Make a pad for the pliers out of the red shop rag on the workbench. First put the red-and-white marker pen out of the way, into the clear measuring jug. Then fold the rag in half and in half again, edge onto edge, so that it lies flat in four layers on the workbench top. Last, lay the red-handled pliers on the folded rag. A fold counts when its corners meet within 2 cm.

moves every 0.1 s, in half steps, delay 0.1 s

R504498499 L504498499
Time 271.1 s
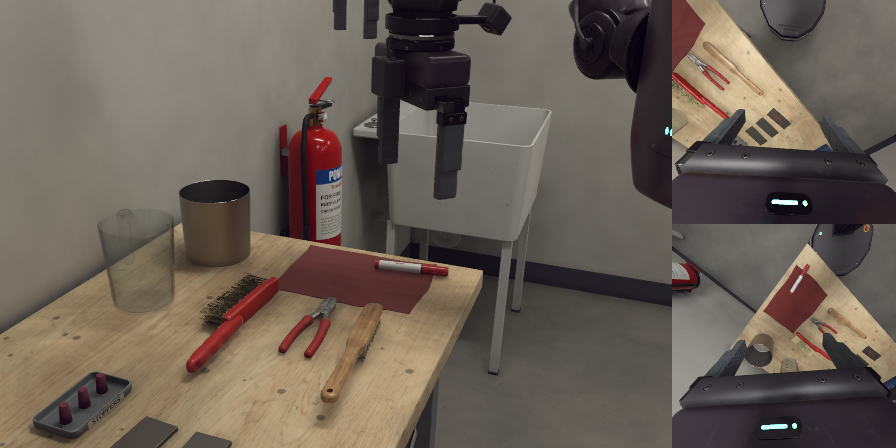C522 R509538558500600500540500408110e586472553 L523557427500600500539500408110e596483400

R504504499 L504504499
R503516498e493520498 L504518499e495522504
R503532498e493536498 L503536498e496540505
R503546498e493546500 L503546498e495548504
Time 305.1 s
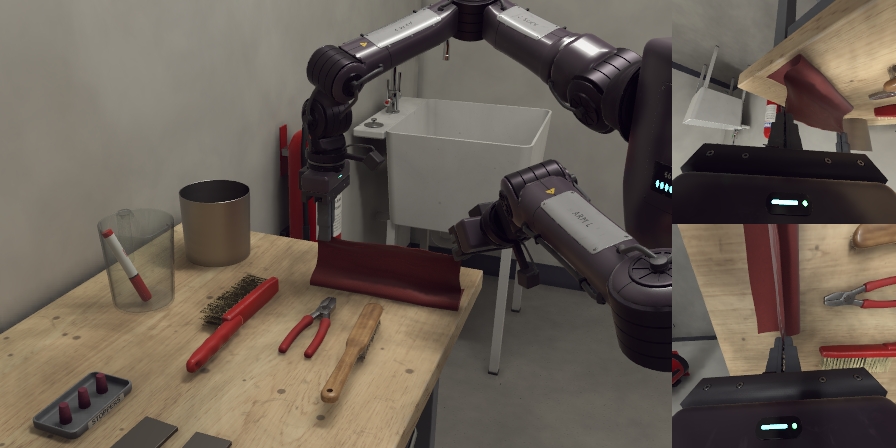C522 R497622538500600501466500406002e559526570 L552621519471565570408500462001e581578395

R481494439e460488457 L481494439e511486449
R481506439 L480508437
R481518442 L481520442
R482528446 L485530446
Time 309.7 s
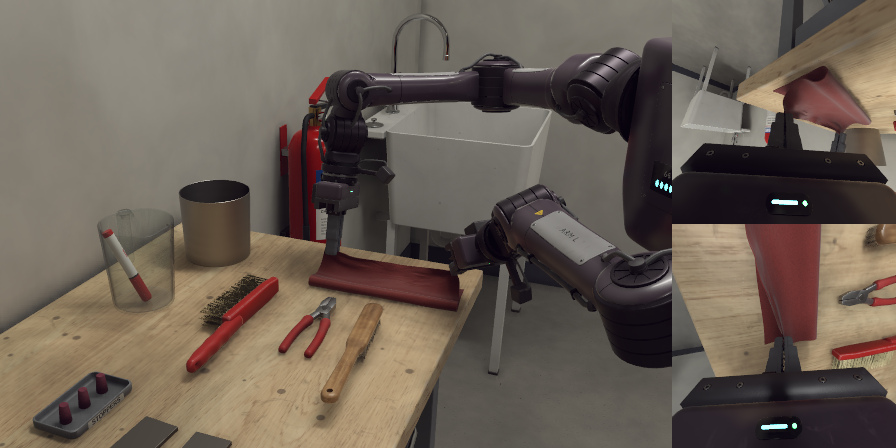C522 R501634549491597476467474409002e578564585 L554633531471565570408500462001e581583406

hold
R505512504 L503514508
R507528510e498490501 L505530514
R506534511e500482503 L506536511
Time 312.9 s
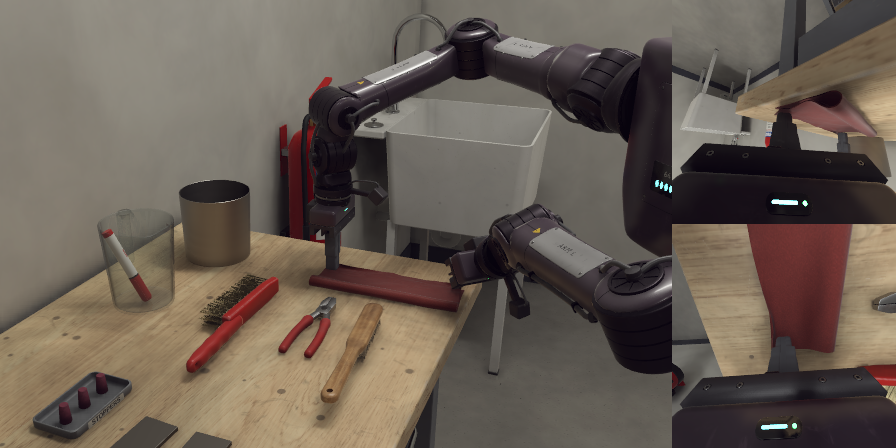C522 R502643552500600500466500406000e565547579 L556641534471566570408500462000e583586409

R506500508
R503492500 L504492499
R503482498 L503482498
R504474499 L502474499e492486503
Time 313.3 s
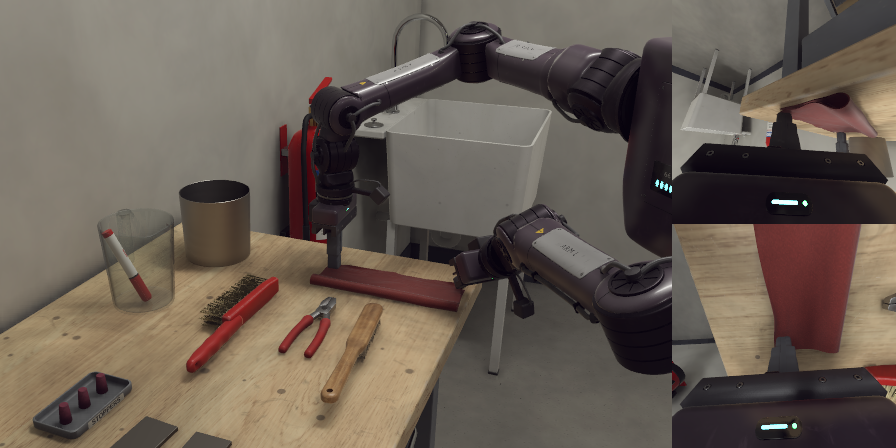C522 R502641553500600500466500406000e566548580 L556639534471565570408500462000e583586409

R504472499 L502474499
R504478499 L503480500
hold
hold
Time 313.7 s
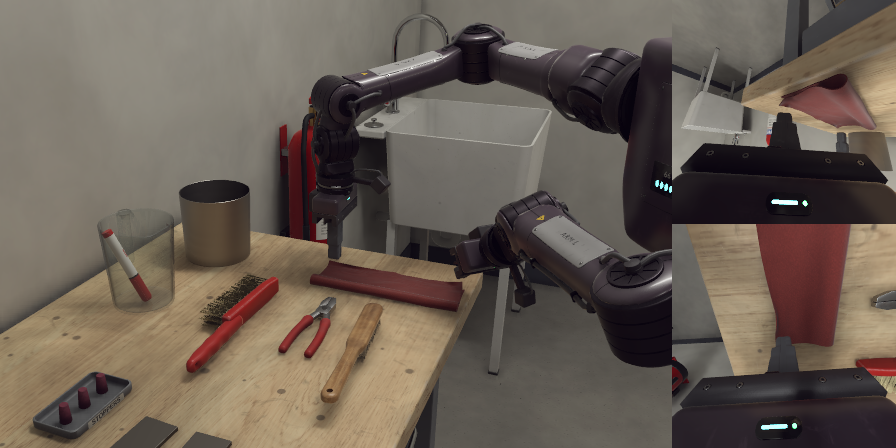C522 R502637553500600500466500406000e567549581 L556636534471566570408500462000e582584409

hold
R503494500 L503494498
R503482500e494476495 L504482499e500482503
R504466499e494458495 L503466500e500464503
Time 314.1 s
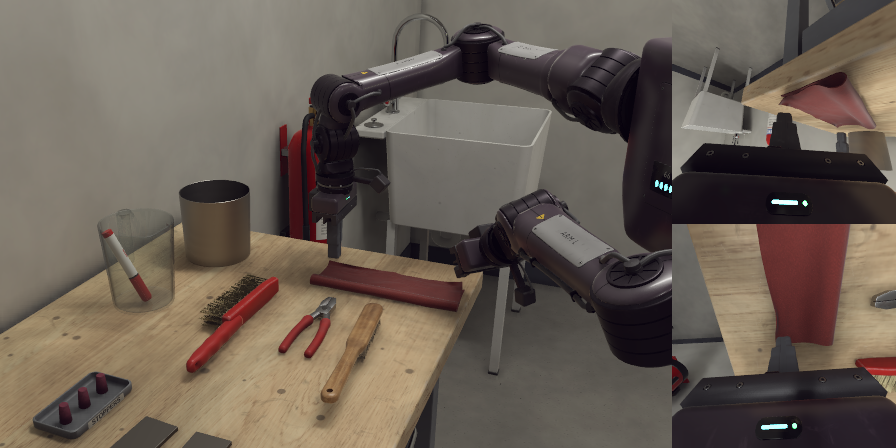C522 R502636553500600500466500406000e567547581 L556634534471566570408500462000e582583408

R504452499e495450496 L502454499e500456503
R504446499e496454498 L503448498e498456501
R504448499e496454498 L503450498e500458503
R504456499e495452496 L502456499e500458503
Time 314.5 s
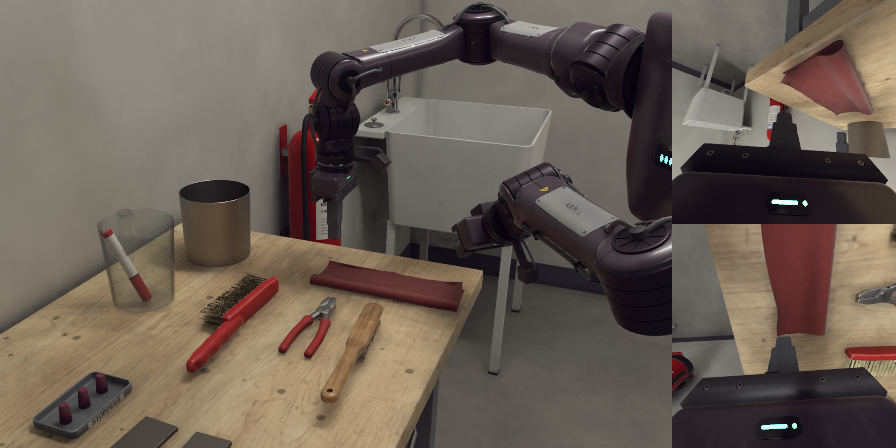C522 R502625553500600500466500406000e568538581 L556623534471565570408500462000e581573408

R504458499e495452496 L502458499e500458503
R502456499e495454496 L504458499e500458503
R504460499e494454495 L504462499e500460503
R504472499e492456496 L503474498e501466504
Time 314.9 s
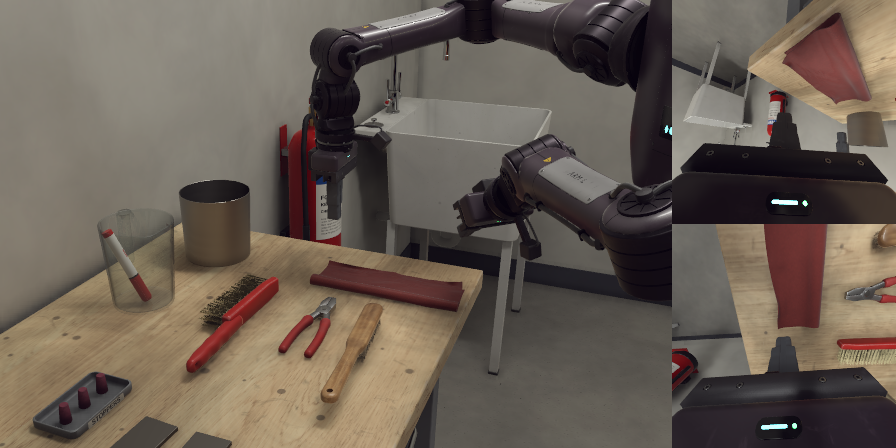C522 R502616553500600500466500406000e567528581 L556614534471566570408500462000e581564408

Le501482504
L502498499
hold
hold
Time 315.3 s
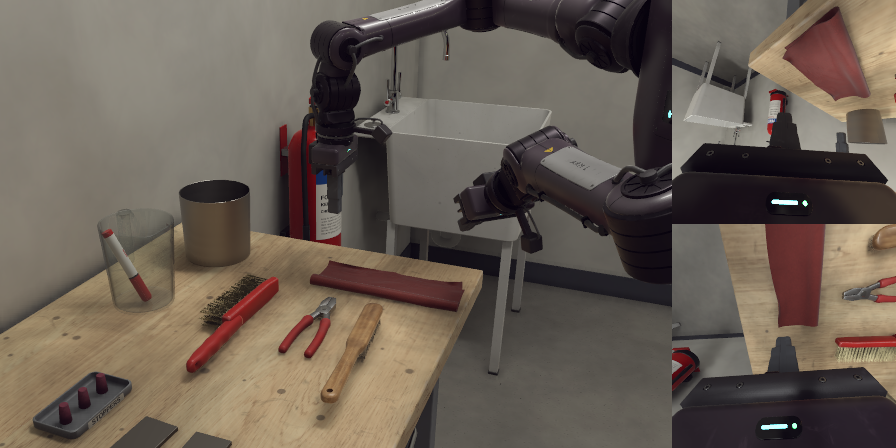C522 R502615553500600500466500406000e567526580 L556613533471566570408500462000e582562408

R504496499
R508496497500498500500 L505496494
R512494486498486497500 L503492470497496500500
R521494474495472494524 L501488442496492498500
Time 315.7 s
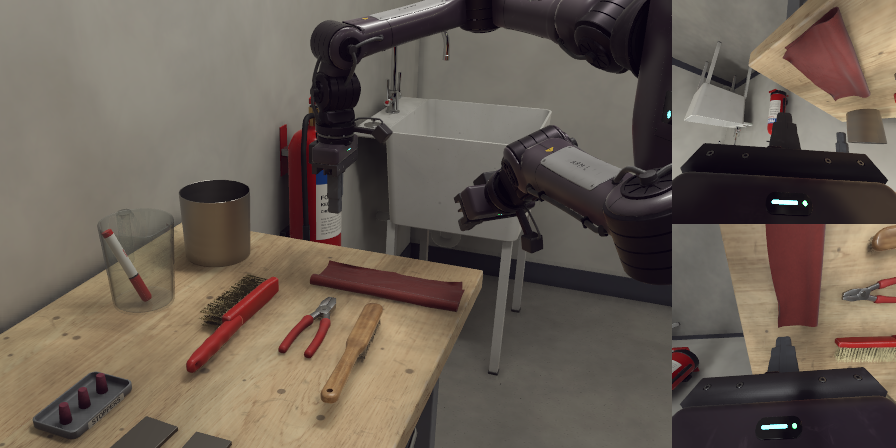C522 R502615552501600499470499405000e567525580 L556613531470566569408500461000e582562406

R534494462494456489500 L502484413493488498500
R547494457496444485500e477458480 L503480392491484494500e508484428
R560496457501440484500e471438472 L503478385491484494500e512478423
R567498459505438486500e472432466 L505478384491484494500e518478424
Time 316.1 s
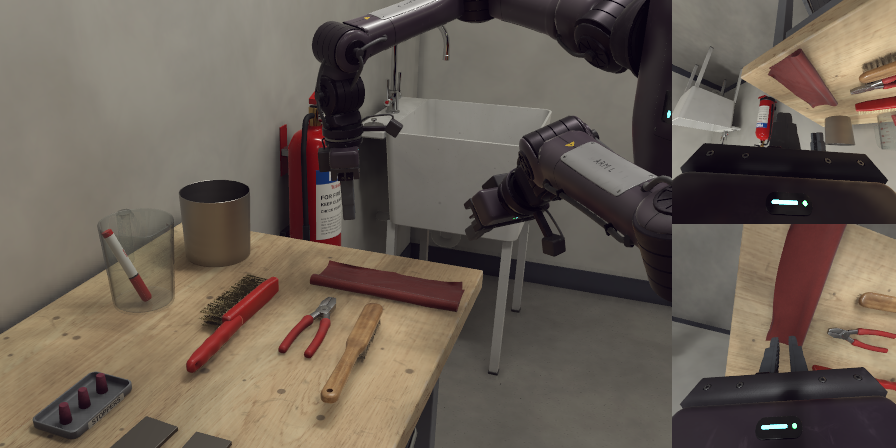C522 R511614543511599499509498400024e563518577 L556609509466571561413500451000e584559390

R577506462507438490500e478448471 L505480384490482493500e520476427
R582512463508436494500e485458476 L505478384490482493500e526472428
R588520464506436501500e494470485 L504478386490484493500e530470427
R591528464503438508500e503488498 L503480385490484493500e534468429
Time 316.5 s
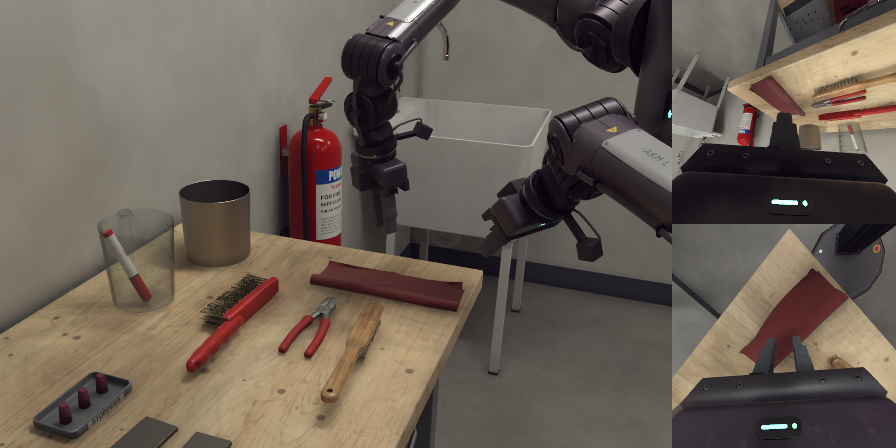C522 R529618534513598512556502417024e561508573 L556604483462577551420500440000e590553373

R591534464498442511500e510510510 L505480384490482493500e541468431
R585538463492446513500e513522518 L505478384491482492500e548466431
R581546464487452512500e516528521 L504478386491484492500e554466432
R573550467486460511500e520536523 L505482394492486493500e558468444
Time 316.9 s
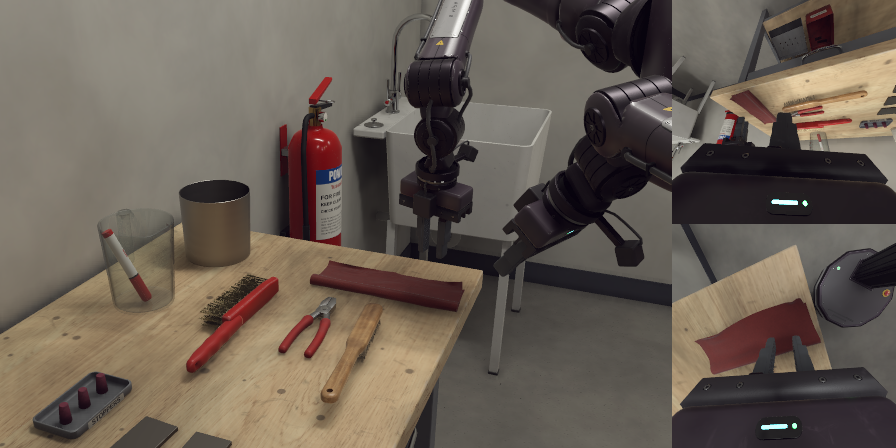C522 R548627526499600510585506447024e564512576 L557599458460582541428500430000e601546357

R550544477489472508500e515538519 L504486416494488495500
R529536488492484503500e510532513 L505490444496492495500
R512520496496494501500 L501494472498496497500
hold
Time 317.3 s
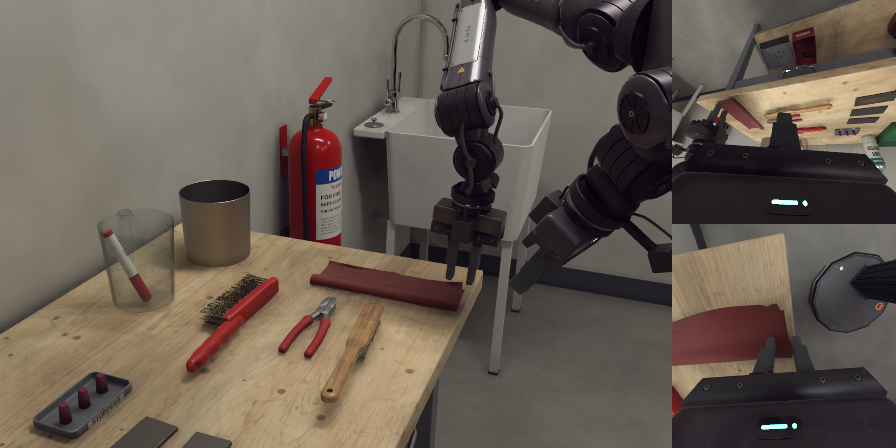C522 R555635523494600503591506459024e566518579 L557597445460585536433500426000e609542350

hold
R503498500 L504500499
hold
hold
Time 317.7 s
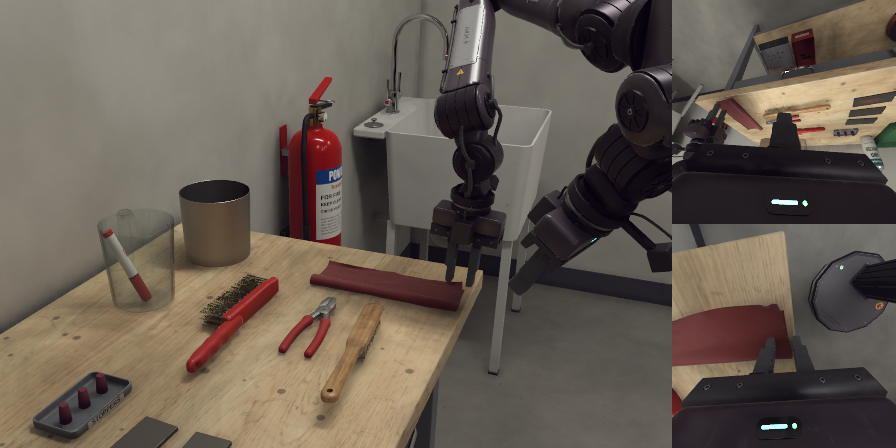C522 R555635523494600503591506459024e566518579 L557597445461585536433500426000e609542350

L504498499
L504500499
hold
hold
R503502500 L504498499
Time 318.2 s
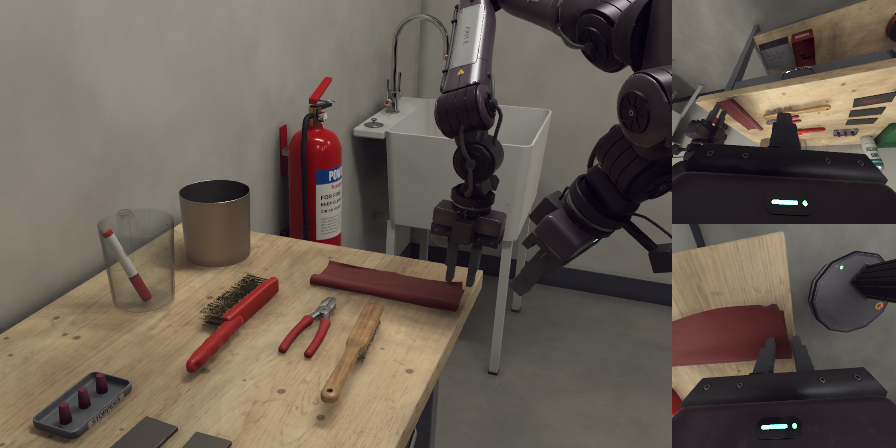C522 R555635523494600503591506459024e566518579 L557597445461585536433500426000e609542350

R504516499500498500500
R504530499500496500500
R504532499
R504526502
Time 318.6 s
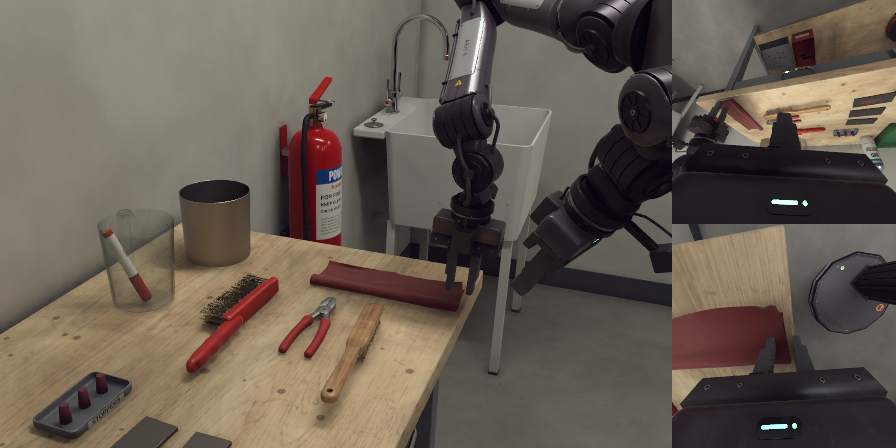C522 R555641523494600502592506461024e569527582 L558597445461585536433500426000e609542350

R504520502
R504514499
hold
R503504500
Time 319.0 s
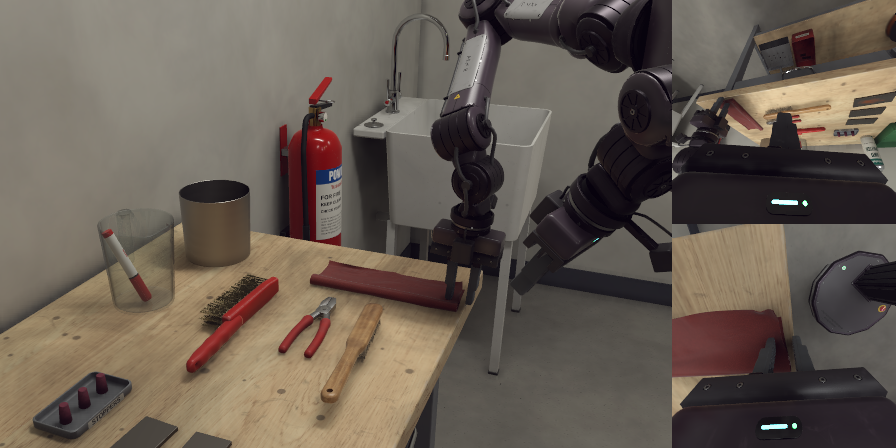C522 R555643523494600503592507461024e572533583 L558597445461585536433500426000e609542350

hold
hold
R503504500500500500476
hold
hold
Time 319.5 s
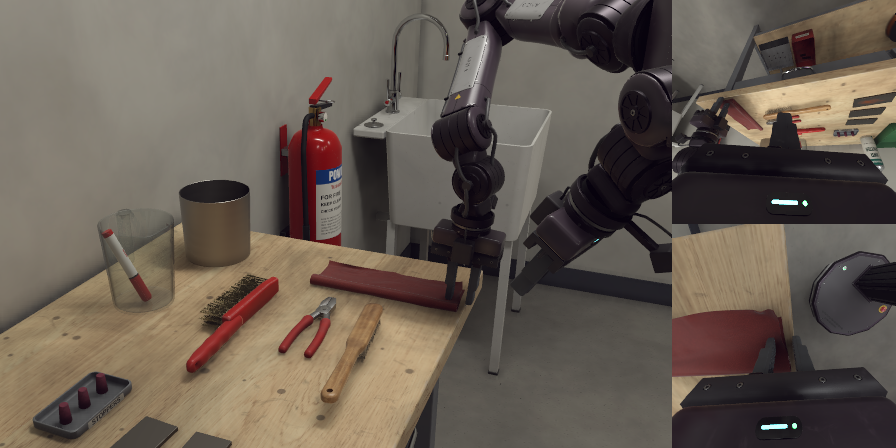C522 R555643523494600503592507461024e572533583 L558597445461585536433500426000e609542350

hold
hold
R502508503
R502506503
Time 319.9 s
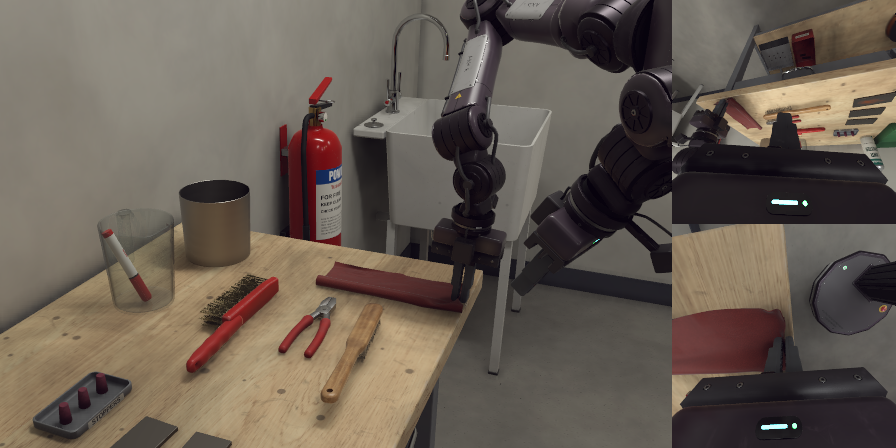C522 R555643522493600503592507461004e572533583 L558597444460585536433500426000e609542350

R495490506
R489474508
R482464509e462418473
R479456509
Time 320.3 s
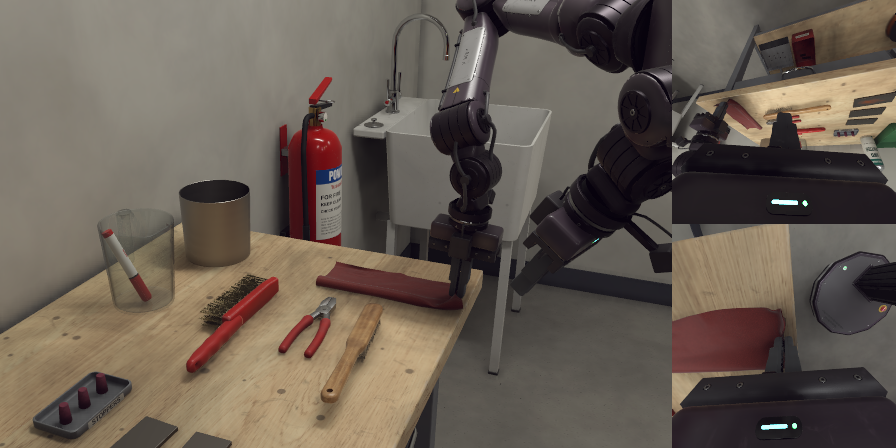C522 R553640524494600503592507461002e566522580 L557597445461585535433500426000e609542350

R480458510
R483464508
R492480506
hold
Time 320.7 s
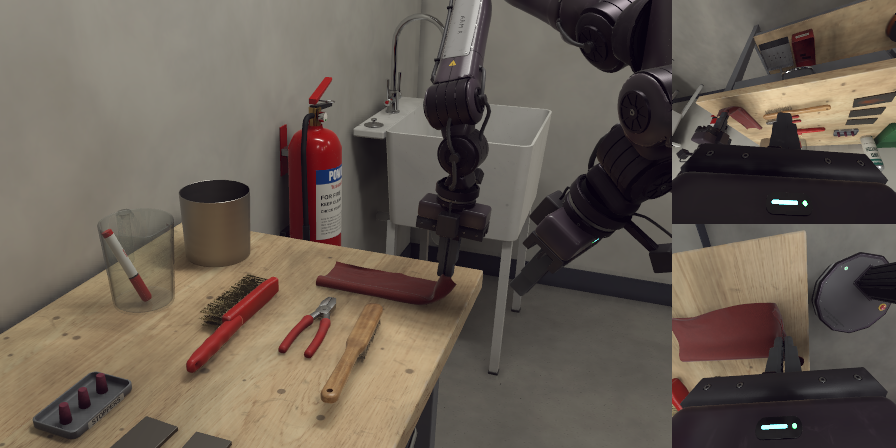C522 R548631526494600503592507461002e565510576 L558597445461585536433500426000e609542350

R501498502
hold
R500496500500500500500
R490480503499500498500
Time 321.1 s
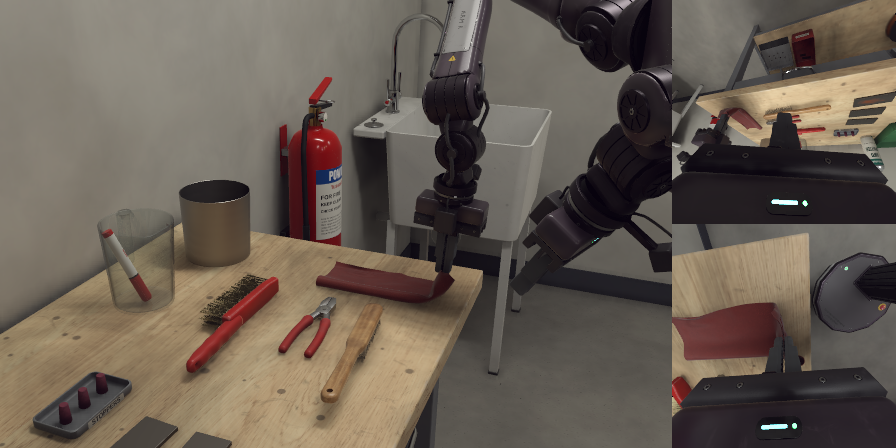C522 R548631526494600503592506461002e565509576 L558597445461585535433500426000e609542350

R477462510
R464452515498498497500
R453450518496498495500
R447456523495496494500
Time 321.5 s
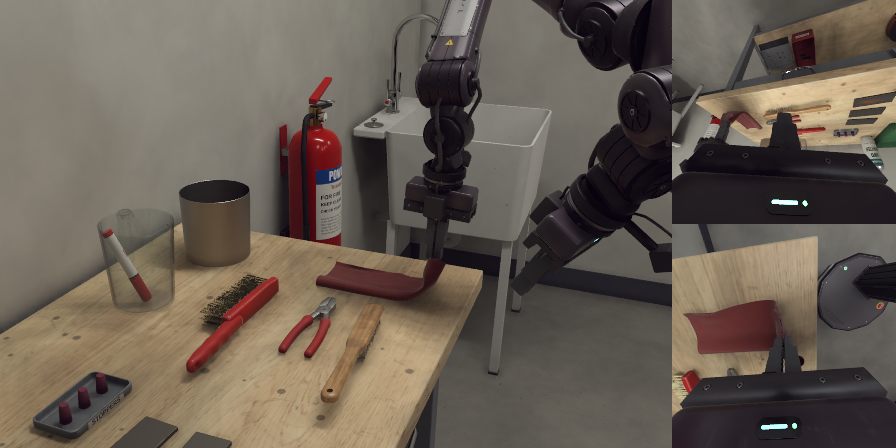C522 R541623528496600501592504461002e568499574 L558597445461585536433500426000e609542350

R442464526494496492500e506478491
R439472526494496492500e493490490
R438482524494496492500e482504493
R435498524494496492500e471518492
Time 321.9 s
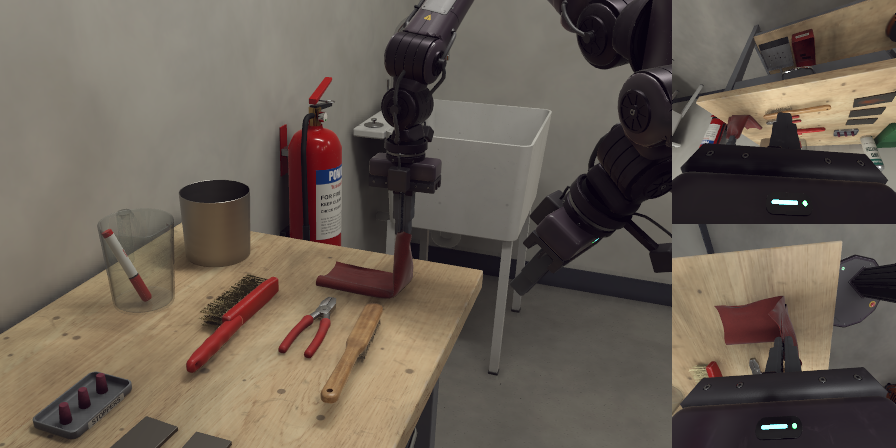C522 R527616534503600496593496464002e568496572 L558597445461585536433500426000e609542350

R437514526495496494500
R441528525
R443536523
R450546520498500501500
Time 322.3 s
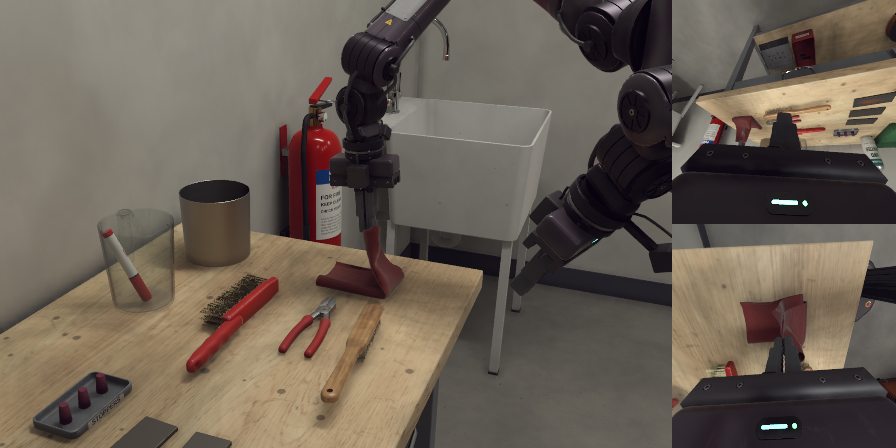C522 R513621540507600494594491466002e559502569 L558597445461585536433500426000e609542350

R459552516
R471550512
R480540507
R492520503
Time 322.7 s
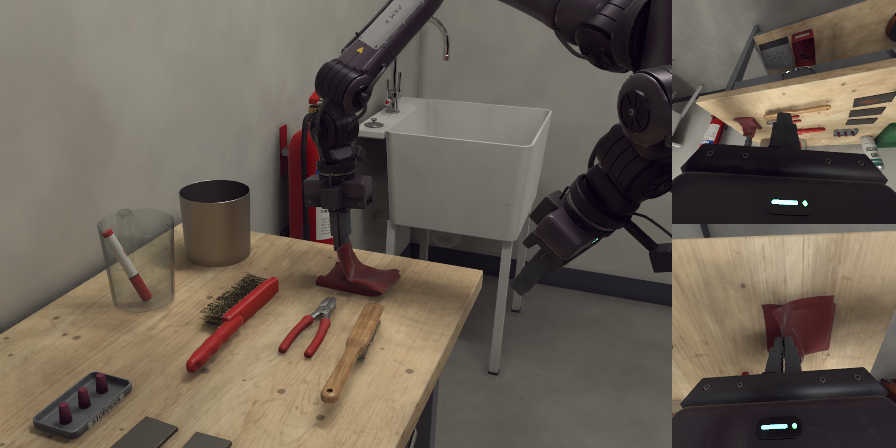C522 R504632543507599493594491466002e551509564 L558597445461585535433500426000e609542350

R500504500
hold
hold
hold
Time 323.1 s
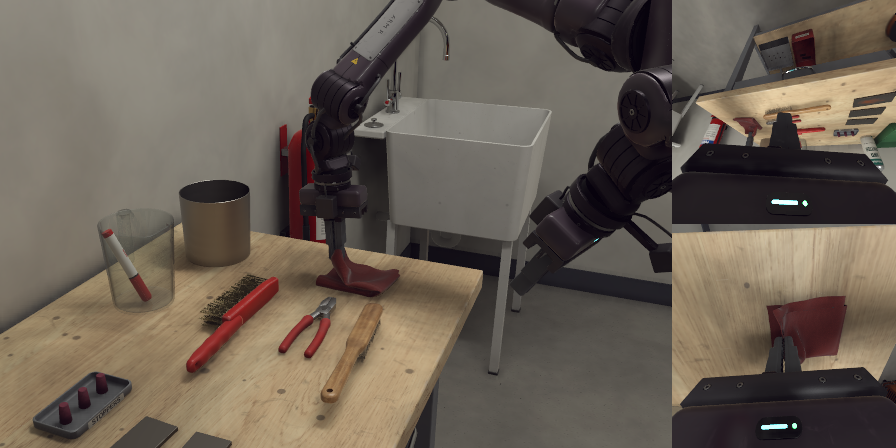C522 R503634543507600493594491466002e551510564 L558597445461585536433500426000e609542350

hold
R503496500
R503496500
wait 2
R500514500
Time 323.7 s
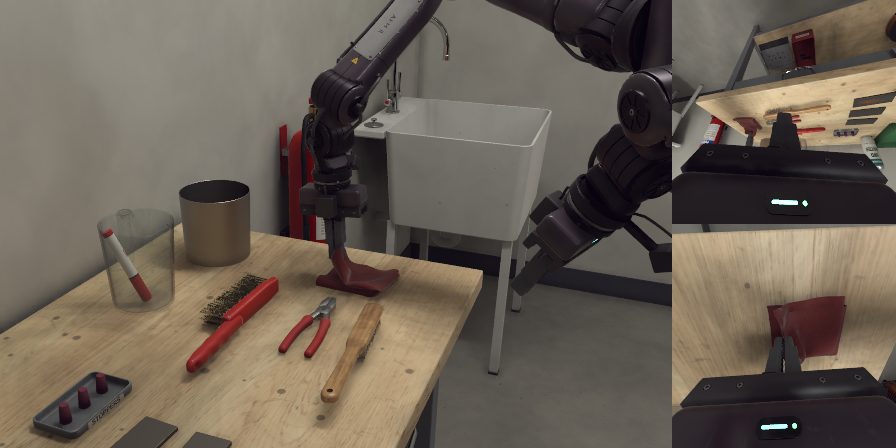C522 R503634544507600493594491466002e551510564 L558597445461585536433500426000e609542350

R497530502
R497534502
R498530501500500500516
hold
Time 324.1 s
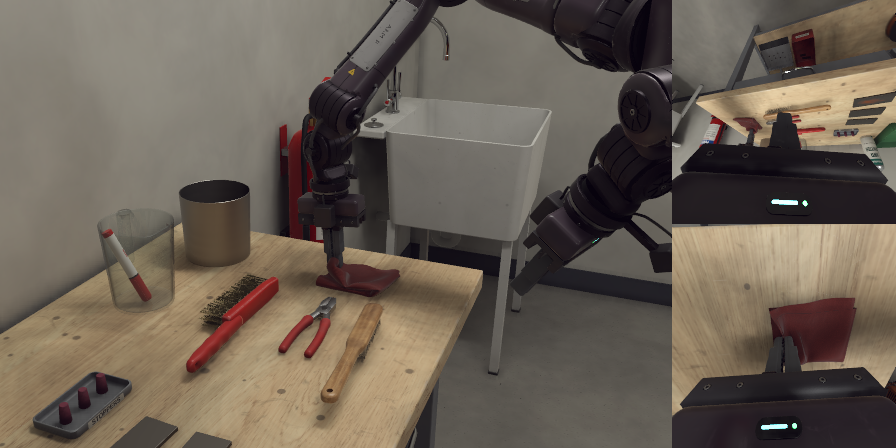C522 R502640544507599493594491466002e547514561 L558597445461585536433500426000e609542350

R504496499
hold
hold
hold
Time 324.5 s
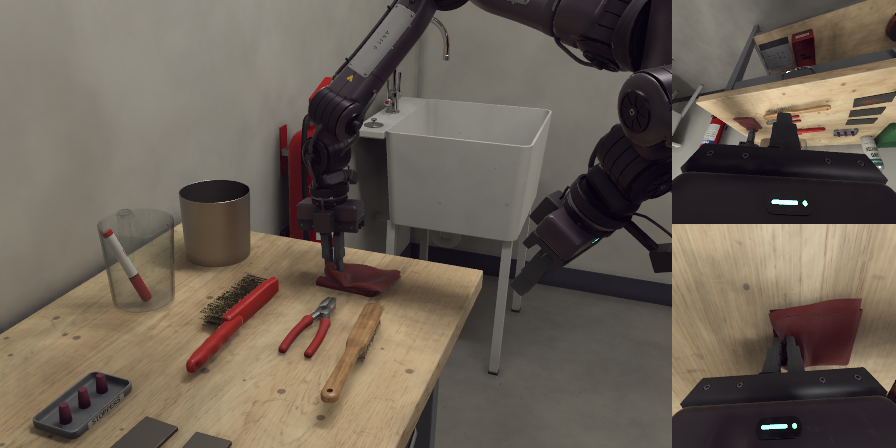C522 R502641544507599493594491466018e547514561 L558597445461585536433500426000e609542350

R500494500
R488486504
R476476508
R482464506
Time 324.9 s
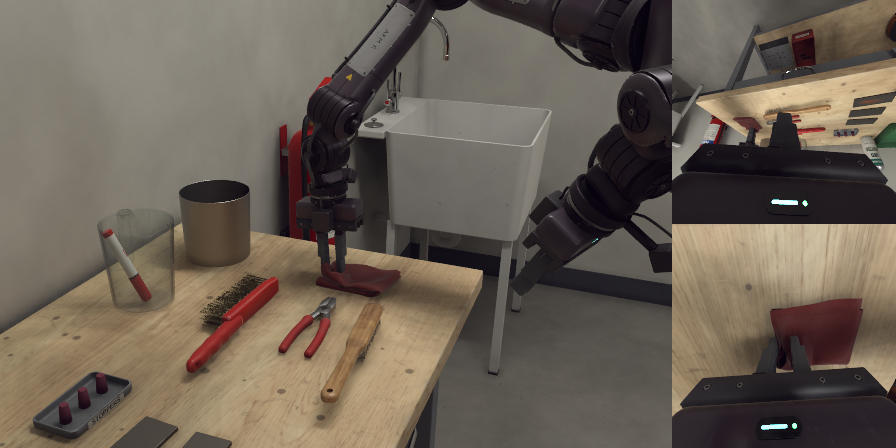C522 R500639545507599493594491466018e547513561 L558597445461585536433500426000e609542350

R496456501
R504470499
hold
hold
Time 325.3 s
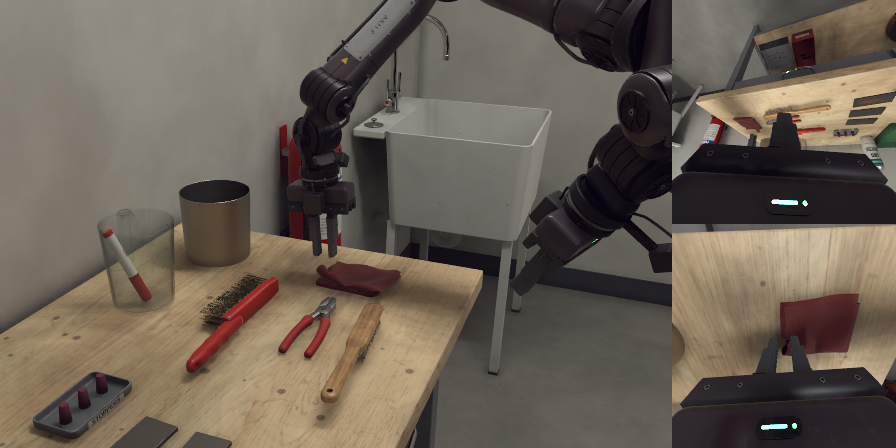C522 R498633545507599493594491466018e549510562 L558597445461585536433500426000e609542350

hold
R515506486500500500482
R527514472
R521522469
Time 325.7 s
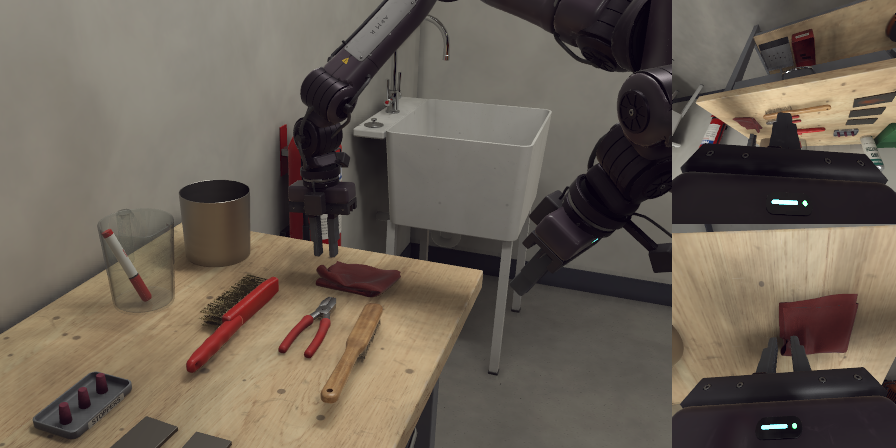C522 R501635543507599493594491466018e549511562 L558597445461585536433500426000e609542350

R508524471
R495522476
R486516481
R482508486
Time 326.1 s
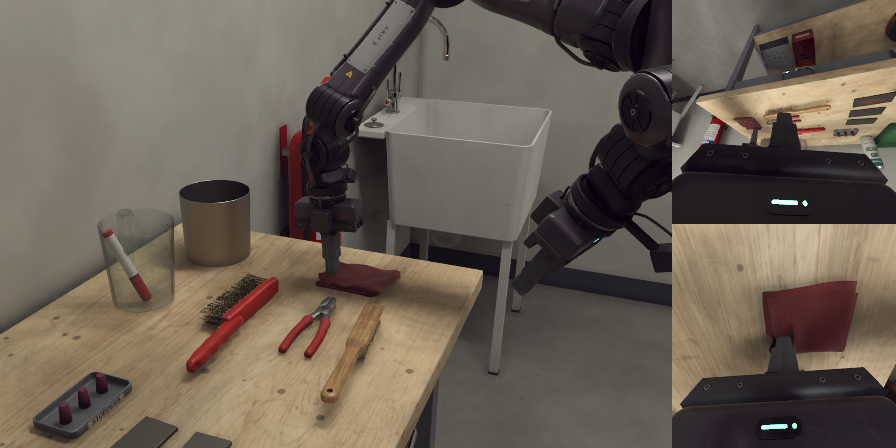C522 R500640538507599493594491466000e545514558 L558597445461585535433500426000e609542350

R482500489
R490478493
R500458497
R504450499
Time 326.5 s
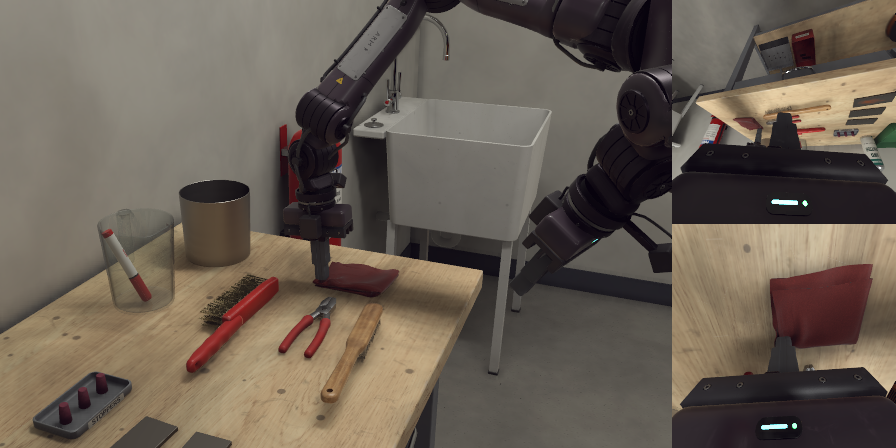C522 R496638536507599493594491466000e544512557 L557597445461585536433500426000e609542350

R504454499
R502472499
hold
hold
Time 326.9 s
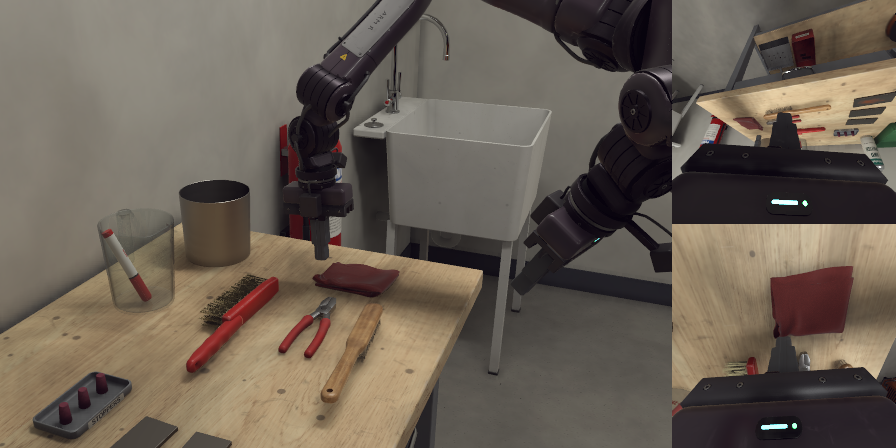C522 R497630536507599493594491466000e546509558 L558597445460585536433500426000e609542350

hold
R512474506502496503500e508480501
R522452513504494505540e525468516
R532450516504494509540e541482541
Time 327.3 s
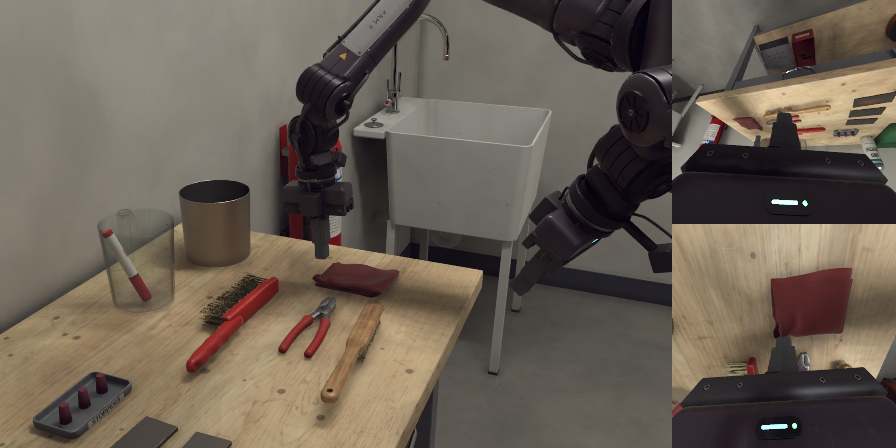C522 R498625537505600494595493469000e550505560 L557597445461585536433500426000e609542350

R542464519504492512540e555502559
R544470519502490513540
R545474516501490514540
R543486500496492518540
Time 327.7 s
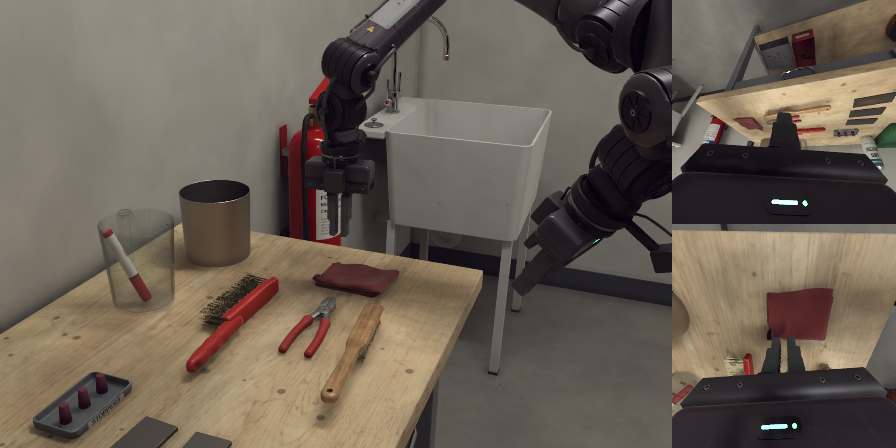C522 R506619541497600496597502474023e564505574 L558597445461585536433500426000e609542350

R541500484490494520540
R543506480489496518500
R538510474486498518500
R513522440476502515500
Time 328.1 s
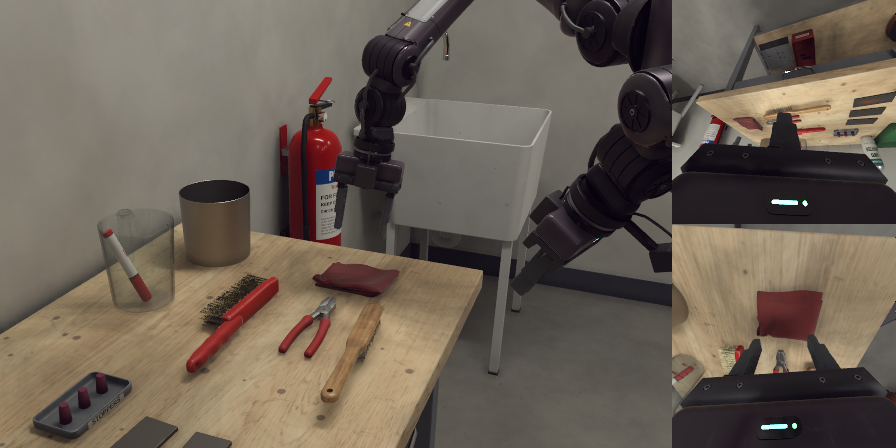C522 R515620538483598489596514478070e574501578 L558597445461585536433500426000e609542350

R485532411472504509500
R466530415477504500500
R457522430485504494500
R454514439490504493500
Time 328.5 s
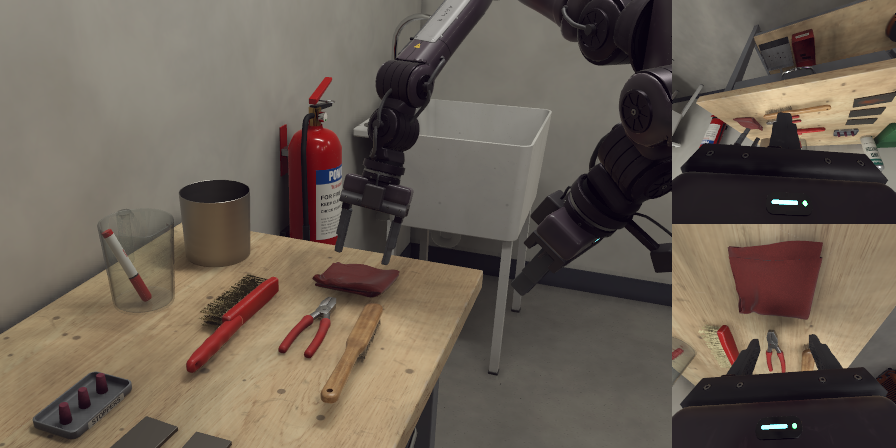C522 R509627519479593471595513472070e571522582 L557597445461585535433500426000e609542350

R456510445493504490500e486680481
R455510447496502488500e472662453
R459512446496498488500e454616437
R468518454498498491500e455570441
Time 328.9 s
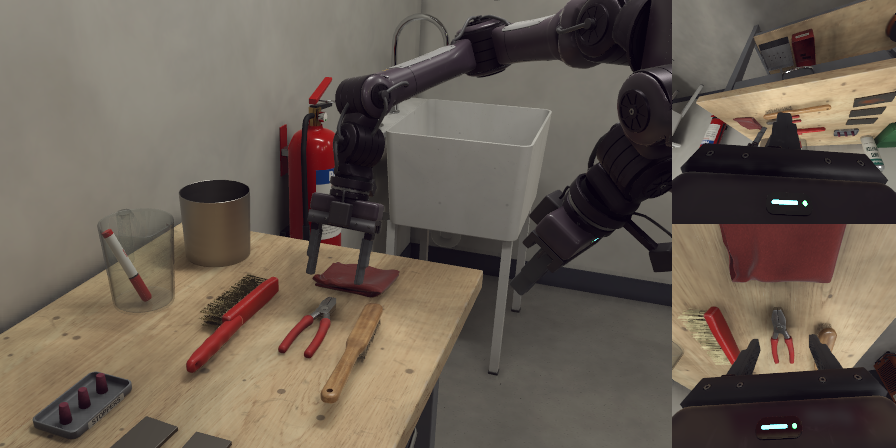C522 R499629509485593467595504470070e566554575 L558597445460585535433500426000e609542350

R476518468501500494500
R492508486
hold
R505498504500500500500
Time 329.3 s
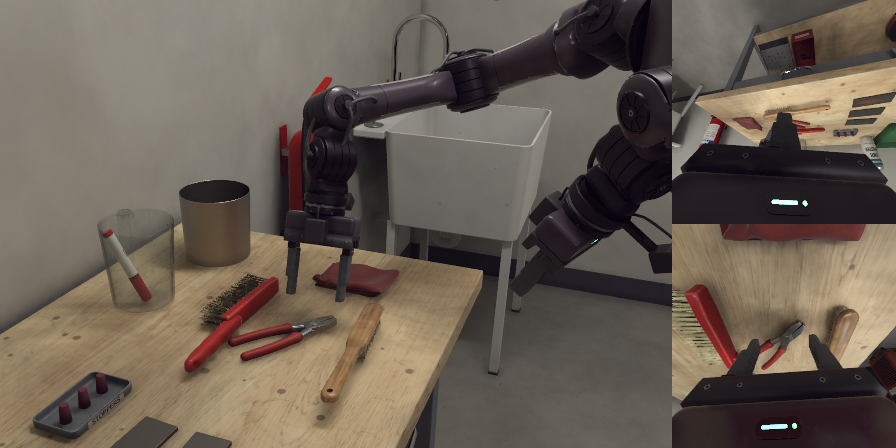C522 R495633503490594467596500471070e562559569 L557597444461585536433500426000e609542350

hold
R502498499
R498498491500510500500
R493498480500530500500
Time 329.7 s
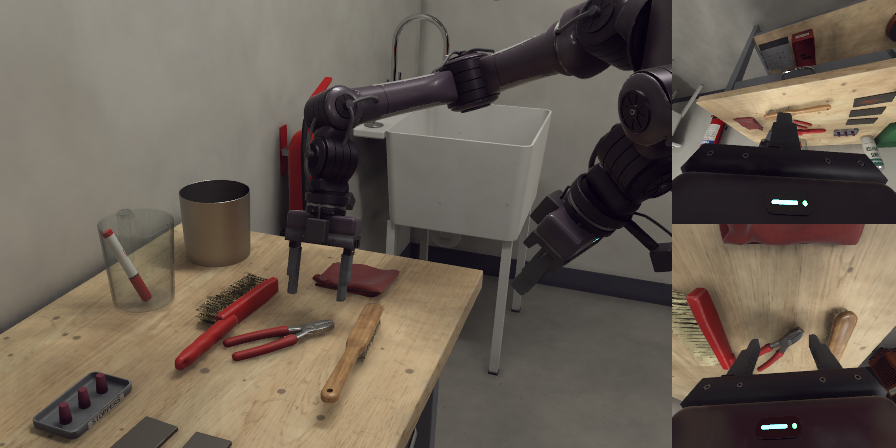C522 R495632503489594467595500470070e562560569 L558597445461585535433500426000e609542350

R487498472500550500500
R479500466500562500500
R475504461501566502500
R475510461501568502500
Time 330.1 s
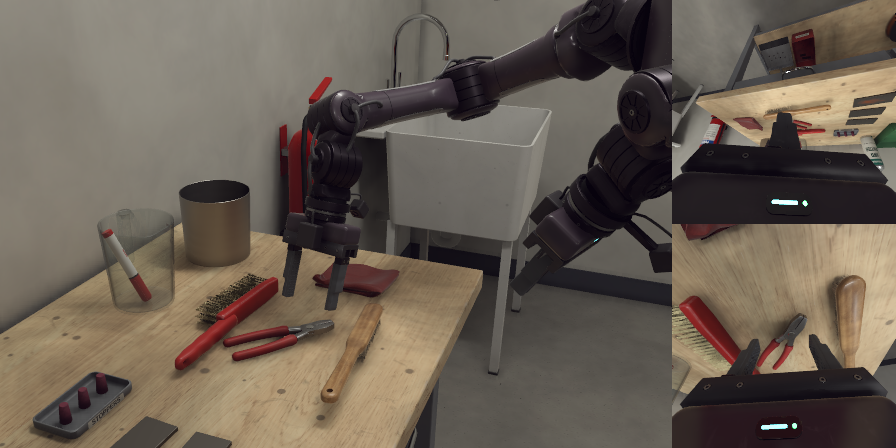C522 R490633496476594475572500431070e560566564 L558597445461585535433500426000e609542350

R476516465500560500500
R478528474500538500500
R482532483498520501500
R491530492
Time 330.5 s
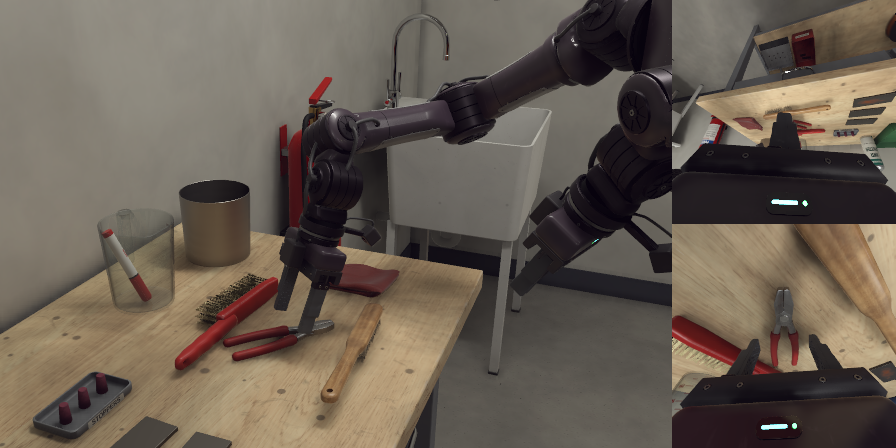C522 R485638490470594484547500412070e558572555 L558597444461585536433500426000e609542350

R498522497
hold
R502500499501500502500
hold
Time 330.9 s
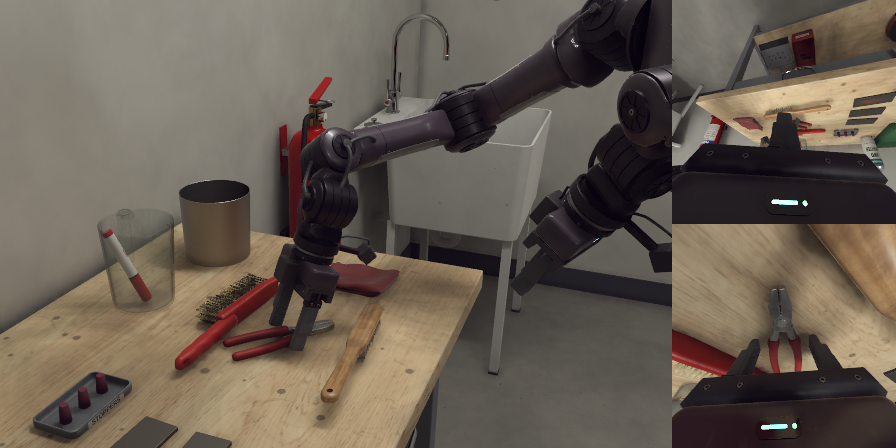C522 R483642490469594484546500411070e558573555 L558597445461585535433500426000e609542350

hold
R502496499500500500460
R502496499500500500460
R504498499500500500460
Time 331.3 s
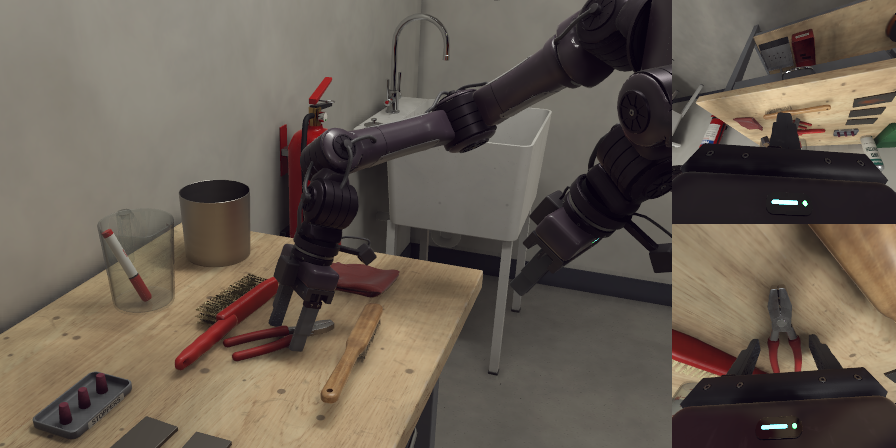C522 R483642489469594485546500411070e558573554 L558597445461585536433500426000e609542350

hold
R503498500500500500460
R502498499500500500460
R502498499500500500490
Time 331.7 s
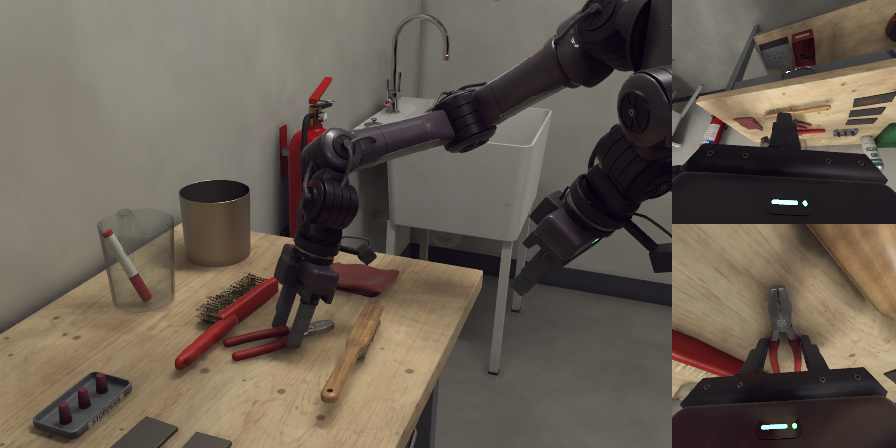C522 R483642489469594484546500411048e558573554 L558597445461585536433500426000e609542350

R502498499500500500490
R502486499500500500490
R502462499
R507436510498504501500
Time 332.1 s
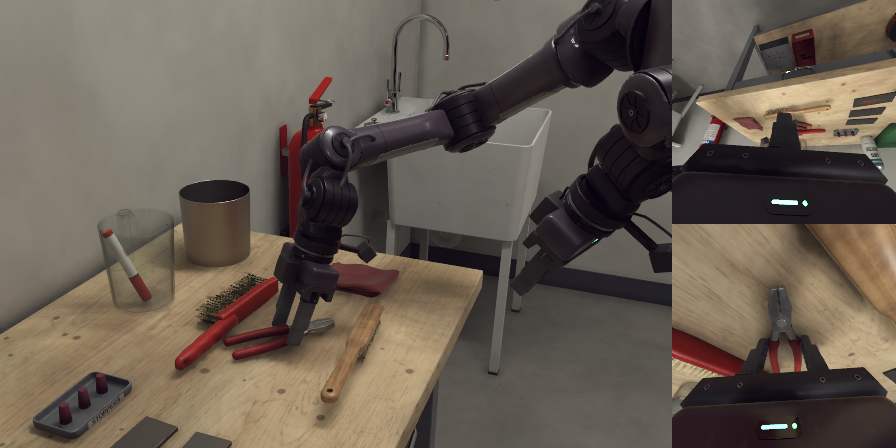C522 R483639489470594484546500411048e557572554 L557597445461585536433500426000e609542350

R526422538500518500500
R543428570501530502500e512446562
R554450592501538502500e521416584
R563474603499544498500e536410583
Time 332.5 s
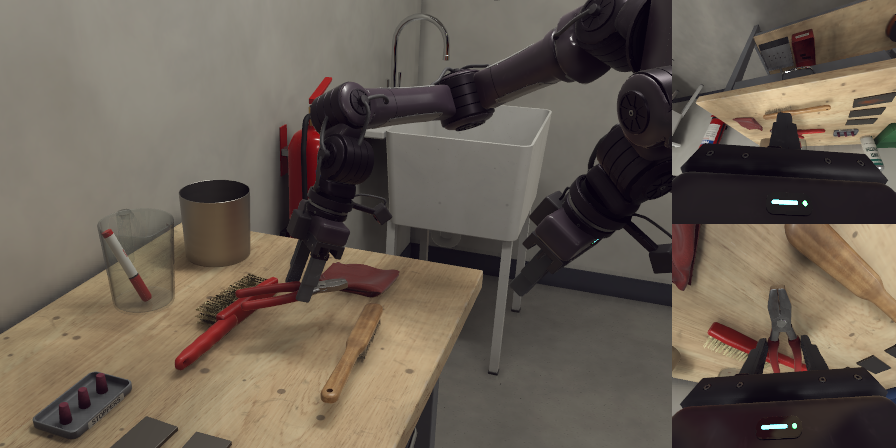C522 R491625503466594491527501404048e560560568 L558597445461585536433500426000e609542350

R565490609499548498500
R564500607500548500500
R564508604500546500500
R561520597500544500500
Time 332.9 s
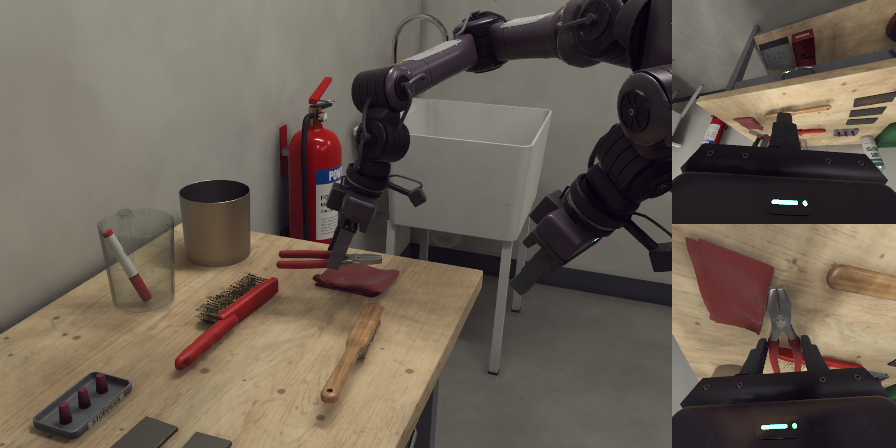C522 R505625527466594503490500400047e570536582 L558597445461585536433500426000e609542350

R553540583500538500500
R539550561500526500500
R519548531501512502500
R507538510501504502500
